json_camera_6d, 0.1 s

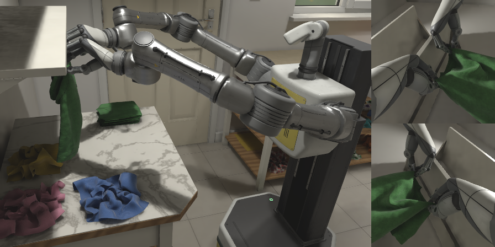R -380 -219 1006, -85 51 -9, -8 -30 -95, 0, tips 18 48 132, 26 63 136, 6 61 135, -11 57 131. L -334 -151 886, -89 46 0, 45 89 -9, 0, tips 18 -47 133, 27 -62 136, 6 -60 135, -11 -55 131. Base. Camera 1457, 5 -87 -49
{"right": {"position": [-0.380, -0.219, 1.006], "rotation": [0.513, 0.805, -0.298, -0.077, -0.303, -0.950], "gripper": 0.000, "thumb": [0.018, 0.048, 0.132], "index": [0.026, 0.063, 0.136], "middle": [0.006, 0.061, 0.135], "ring": [-0.011, 0.057, 0.131]}, "left": {"position": [-0.334, -0.151, 0.886], "rotation": [0.042, 0.081, 0.996, 0.453, 0.887, -0.091], "gripper": 0.000, "thumb": [0.018, -0.047, 0.133], "index": [0.027, -0.062, 0.136], "middle": [0.006, -0.060, 0.135], "ring": [-0.011, -0.055, 0.131]}, "base": [0.000, 0.000, 0.000]}

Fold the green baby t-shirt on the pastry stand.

{"right": {"position": [-0.381, -0.219, 1.005], "rotation": [0.512, 0.805, -0.299, -0.077, -0.303, -0.950], "gripper": 0.000, "thumb": [0.019, 0.063, 0.125], "index": [0.023, 0.049, 0.130], "middle": [0.006, 0.056, 0.132], "ring": [-0.011, 0.057, 0.132]}, "left": {"position": [-0.335, -0.151, 0.885], "rotation": [0.040, 0.084, 0.996, 0.452, 0.887, -0.093], "gripper": 0.000, "thumb": [0.019, -0.065, 0.125], "index": [0.023, -0.047, 0.130], "middle": [0.007, -0.054, 0.133], "ring": [-0.011, -0.055, 0.131]}, "base": [0.000, 0.000, 0.000]}
